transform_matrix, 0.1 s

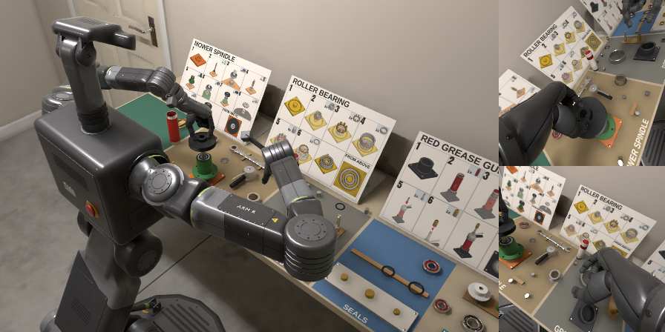R 358 -219 203, -6 34 -94, 98 17 0, 19, tips 15 23 124, 15 71 125, 6 43 74, -10 40 66, -22 39 60. L 374 82 187, -8 -12 -99, -82 57 0, 16, tips 15 -25 124, 15 -67 125, 6 -45 62, -10 -43 55, -22 -42 50. Base. Camera -384 -811 1054, 56 51 -65, 67 -74 0
right matrix: -0.165 0.985 -0.058 0.358 0.926 0.175 0.336 -0.219 0.341 0.001 -0.940 0.203; gripper: 0.019; thumb: 0.015 0.023 0.124; index: 0.015 0.071 0.125; middle: 0.006 0.043 0.074; ring: -0.010 0.040 0.066; little: -0.022 0.039 0.060
left matrix: -0.563 -0.822 -0.084 0.374 -0.814 0.569 -0.117 0.082 0.144 0.002 -0.990 0.187; gripper: 0.016; thumb: 0.015 -0.025 0.124; index: 0.015 -0.067 0.125; middle: 0.006 -0.045 0.062; ring: -0.010 -0.043 0.055; little: -0.022 -0.042 0.050
base: 0.000 0.000 0.000

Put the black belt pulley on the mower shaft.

right matrix: -0.165 0.985 -0.058 0.358 0.926 0.175 0.336 -0.220 0.341 0.001 -0.940 0.203; little: -0.021 0.040 0.059
left matrix: -0.564 -0.822 -0.078 0.373 -0.815 0.569 -0.111 0.081 0.135 0.001 -0.991 0.183; gripper: 0.001; thumb: 0.017 -0.049 0.117; index: 0.019 -0.044 0.117
